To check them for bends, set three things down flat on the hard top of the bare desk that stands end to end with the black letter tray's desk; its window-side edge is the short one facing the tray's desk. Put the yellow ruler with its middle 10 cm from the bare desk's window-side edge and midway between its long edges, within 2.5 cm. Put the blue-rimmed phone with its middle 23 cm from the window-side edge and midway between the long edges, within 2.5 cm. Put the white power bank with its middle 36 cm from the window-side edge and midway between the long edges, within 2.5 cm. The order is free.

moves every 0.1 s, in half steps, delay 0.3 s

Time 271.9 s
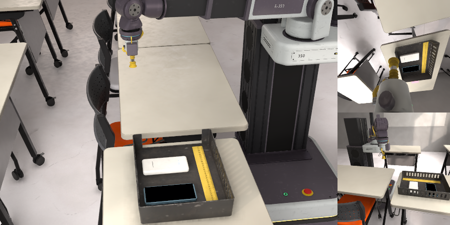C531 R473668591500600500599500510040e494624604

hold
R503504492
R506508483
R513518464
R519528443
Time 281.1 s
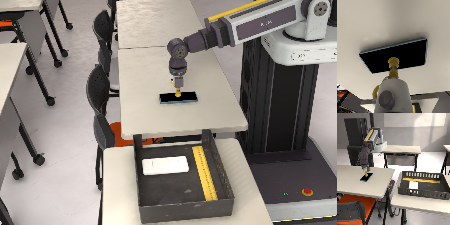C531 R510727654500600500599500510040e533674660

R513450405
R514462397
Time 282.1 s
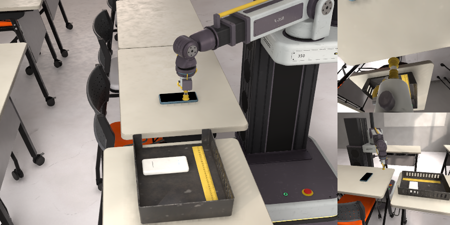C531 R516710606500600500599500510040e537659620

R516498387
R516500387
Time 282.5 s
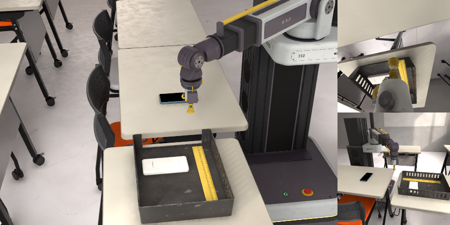C531 R519709584500600500599500510040e538659600

R516500387
R516502387
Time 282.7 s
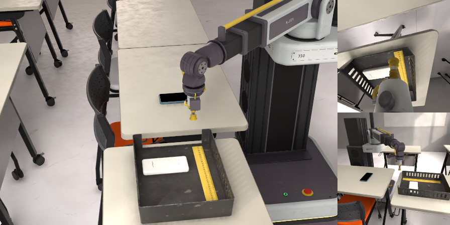C531 R521709572500600500599500510040e538659589

R517510389
R515518393
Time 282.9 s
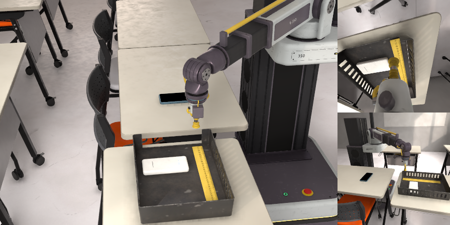C531 R522709563500600500599500510040e539659584

R513534407
R509546427
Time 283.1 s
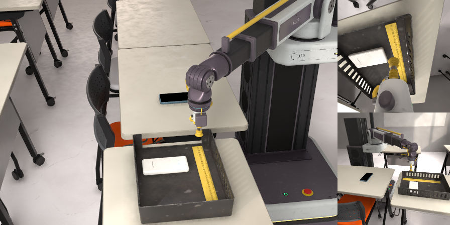C531 R524710549500600500599500510040e540660568

R506552453
R505550474
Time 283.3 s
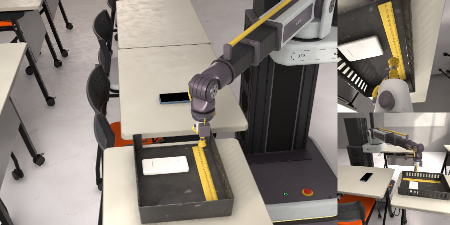C531 R525713539500600500599500510040e540663559

R502540490
R501526498
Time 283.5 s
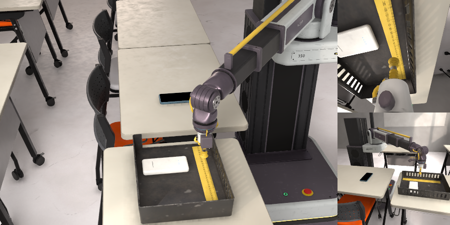C531 R526719533500600500599500510040e540667554

R500514500
hold
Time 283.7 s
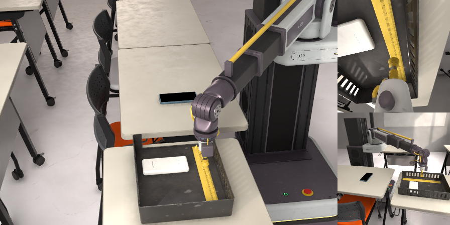C531 R526723532500600500599500510040e540671552

hold
hold
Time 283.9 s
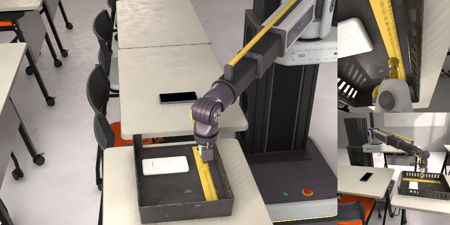C531 R526725532500600500599500510040e541673553

R500506500
R502516501
R502526501
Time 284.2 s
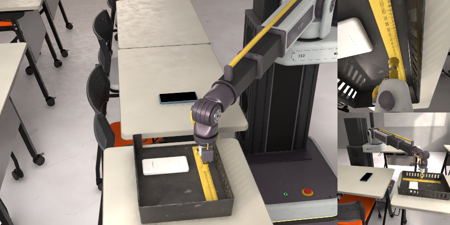C531 R526725532500600500599500510040e540673553

R502528501
R502528501
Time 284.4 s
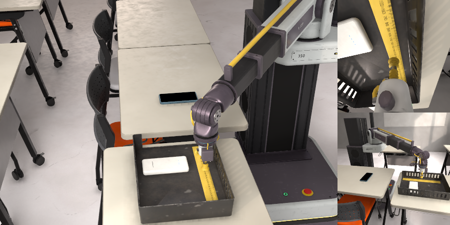C531 R526725532500600500599500510040e541674553

R502524501500500500460
R500516500
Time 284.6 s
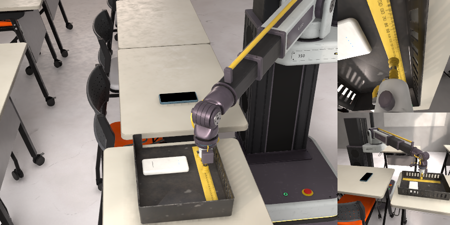C531 R527728532500600500599500510040e541677553

R500510500
hold
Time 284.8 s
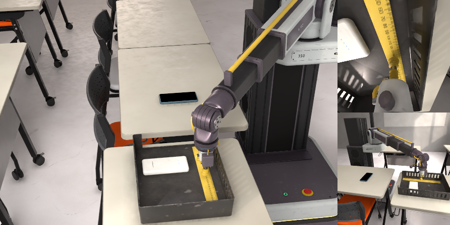C531 R527731532500600500599500510040e541679553

hold
hold
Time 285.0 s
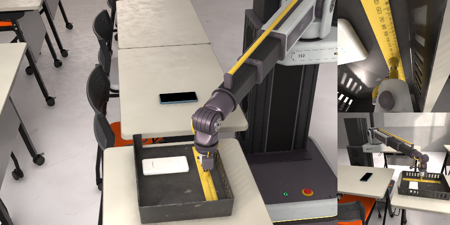C531 R527732532500600500599500510000e541680553

hold
R500490500
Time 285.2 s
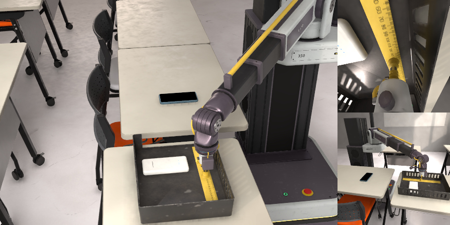C531 R527733532500600500599500510000e541680553

R500474500
R500450500
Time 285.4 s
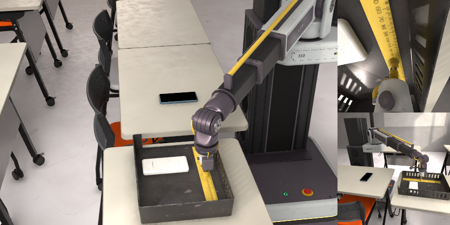C531 R527733532500600500599500510000e541680553

R500430500
R500420506
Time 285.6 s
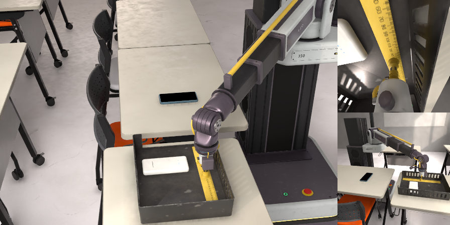C531 R527731532500600500599500510000e541678553

R497420514500502500500
R494434534500510500500
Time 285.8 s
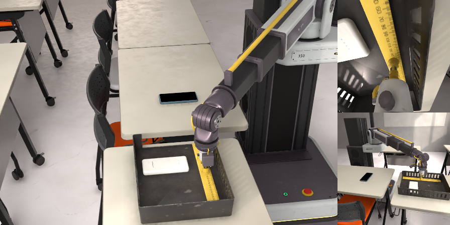C531 R527728532500600500599500510000e541675553

R490448556500518500500
R488468574500528500500
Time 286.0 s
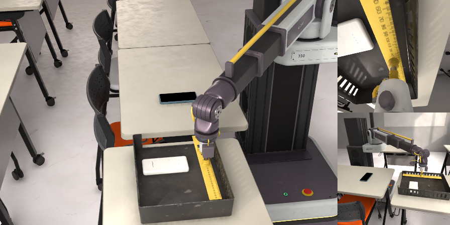C531 R527718533500600500599500510000e541665554

R489482583500536500500
R488494587500540500500
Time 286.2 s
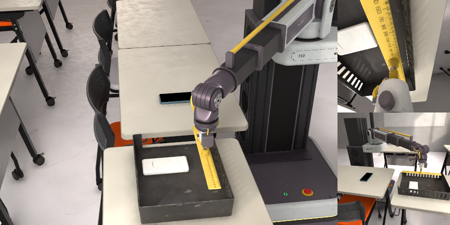C531 R526711537500600500600500506000e540660559

R487496589500540500500
R485500588502540501500
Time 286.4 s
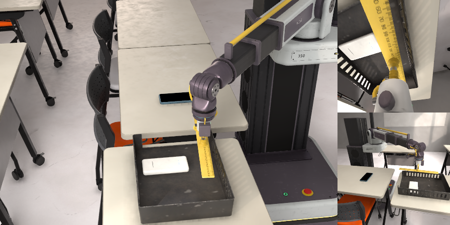C531 R525708545500600500600500495000e540658567

R485500588502540501500
R485500588500540500500
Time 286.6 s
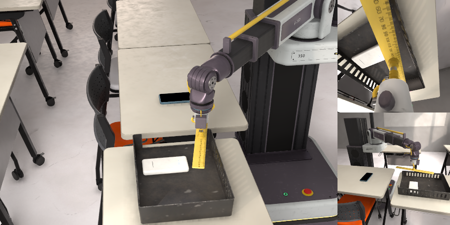C531 R524708553500600499598500482000e539658575

R485500588500542500500
R487500589500540500500
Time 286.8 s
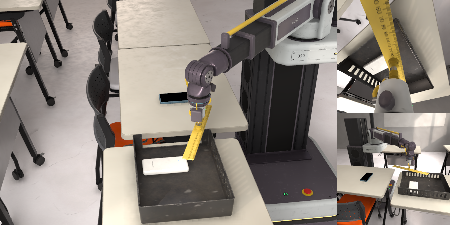C531 R522708562500600500595500468000e539658583

R487500589502540501500
R487500589500540500500
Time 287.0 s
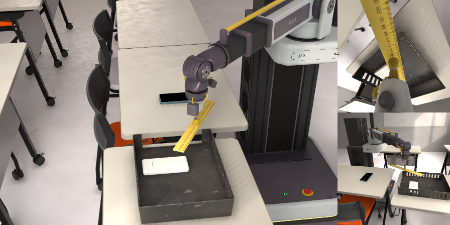C531 R521708571500600500589500455000e538658591

R486500586500540500500
R486500586500540500500
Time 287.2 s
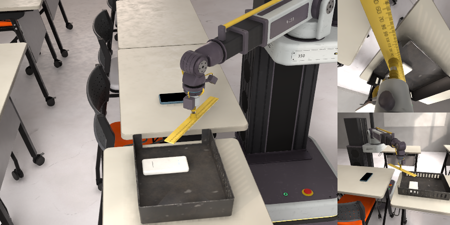C531 R519708580500600500582500443000e538658599

R485500588502540501500
R488502587502540501500
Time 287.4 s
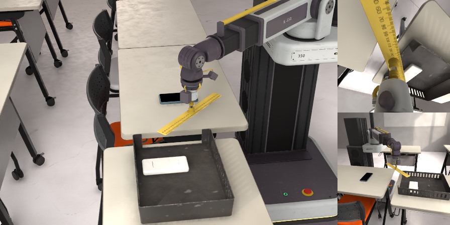C531 R518708589500600500573500432000e537658607

R488506587500540500500
R488524581500540500500
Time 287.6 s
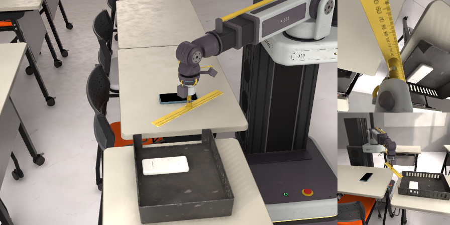C531 R517708598500600500563500422000e536658615

R488542568500540500500
R490562552502540501500
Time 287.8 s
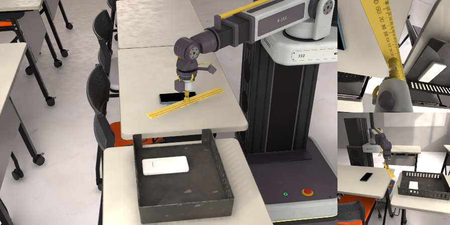C531 R515708607500600500551500414000e536658623

R493572536500538500500
R496572522500532500500
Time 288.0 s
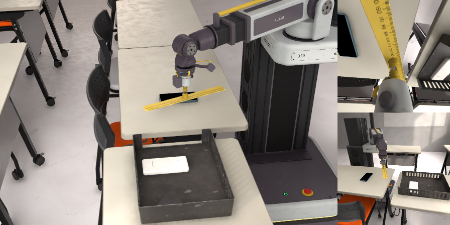C531 R514711614500600500539500408000e535662629

R498566512500526500500
R501554504500516500500
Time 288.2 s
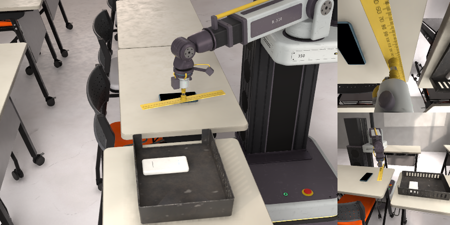C531 R513718619500600500526500403000e535667632

R499542502
R500530500
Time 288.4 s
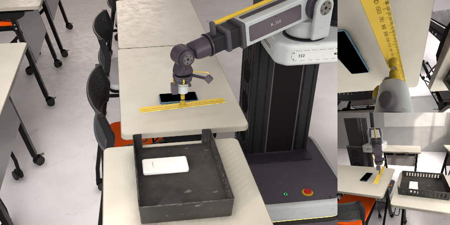C531 R513723621500600500517500401000e535670633

R500518500500500500530
R500508500
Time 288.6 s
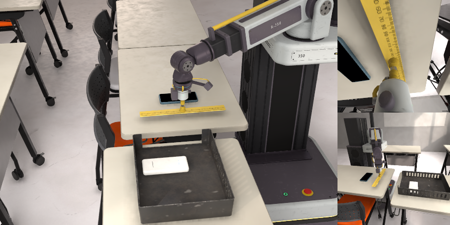C531 R513730622500600500510500401000e534677633

hold
R500502500
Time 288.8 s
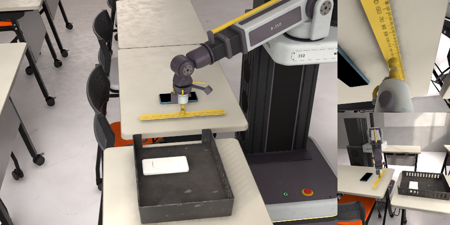C531 R513733622500600500510500401000e534679633

hold
hold
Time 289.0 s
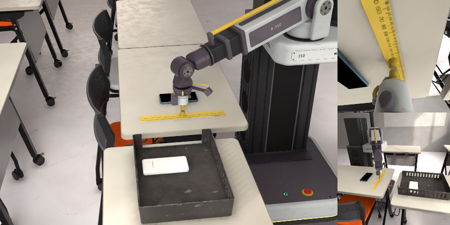C531 R513733622500600500510500401040e534679633

hold
hold
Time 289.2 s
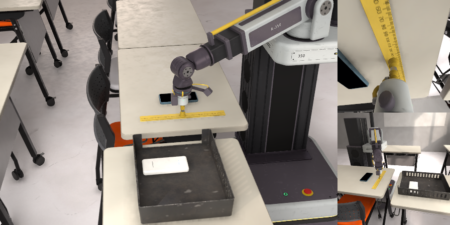C531 R513734622500600500510500401040e534679633

R500488500
R501472498
R498448493
R497428484
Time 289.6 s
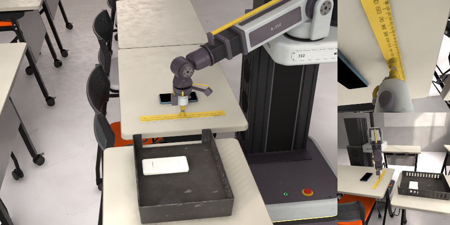C531 R513733622500600500510500401040e534678633

R493420461
R486424438
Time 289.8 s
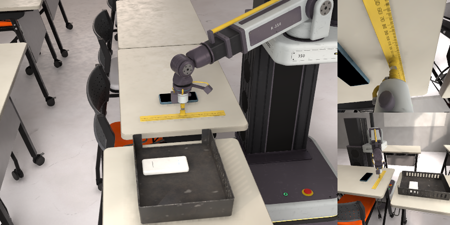C531 R513730621500600500510500401040e534677633

R480438414
R477456400
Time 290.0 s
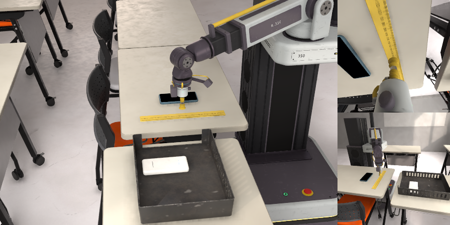C531 R512720618500600500510500400040e534668630

R476472389
R475486387
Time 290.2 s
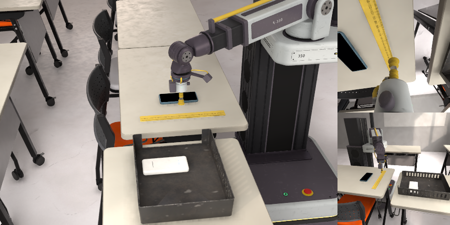C531 R510713610500600500510500401040e531662623

R476494385
R476498383
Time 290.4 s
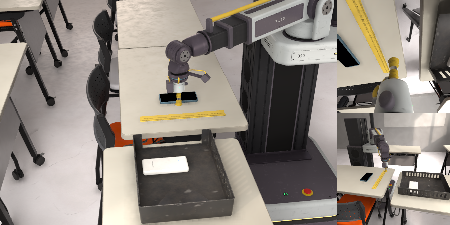C531 R508710599500600500510500400040e528660613

R476500385
R475502387
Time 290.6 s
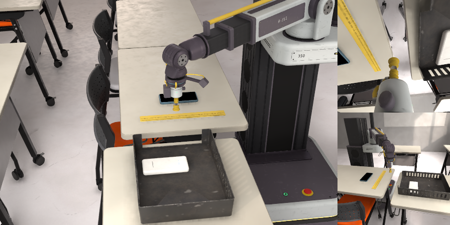C531 R505709587500600500510500401040e525659603

R475504387
R475508387
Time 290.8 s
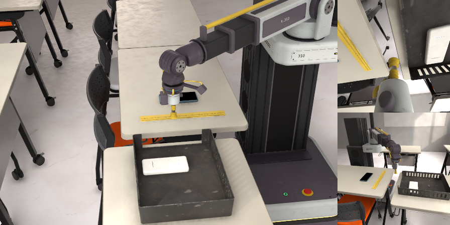C531 R503709576500600500510500400040e522659592

R478520396
R481532410
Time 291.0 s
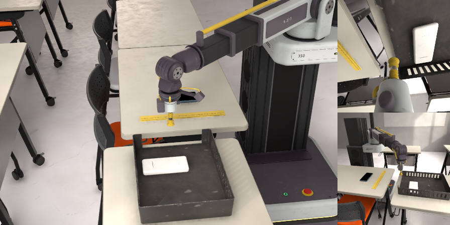C531 R500710564500600500510500401040e519660581

R488540440
R492544463
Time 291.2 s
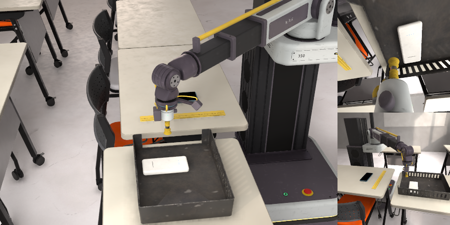C531 R498711553500600500510500401040e516661571

R497538484
R498526495
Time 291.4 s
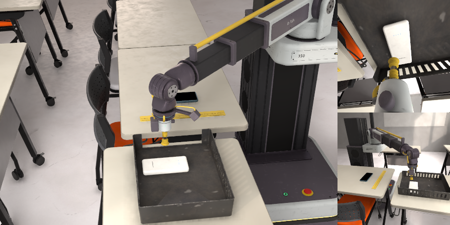C531 R497715546500600500510500401040e514665564

R500512500
hold
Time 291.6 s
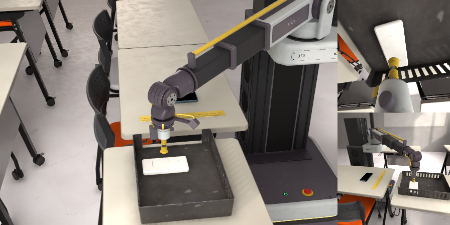C531 R496720544500600500510500401040e513669562

hold
hold
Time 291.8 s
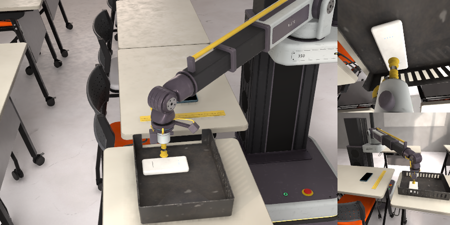C531 R496721544500600500510500401040e513670562

R502506501
R504516501
R504526499
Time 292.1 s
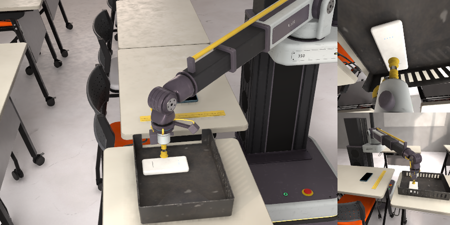C531 R496721544500600500510500401040e513670562

R504530499
R504528499
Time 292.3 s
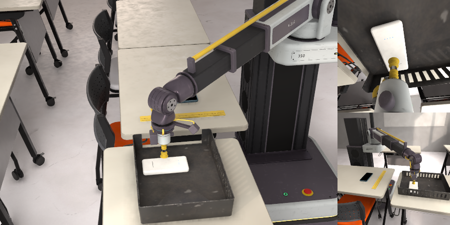C531 R496723544500600500510500401040e514671562

R502522501500500500460
R500516500
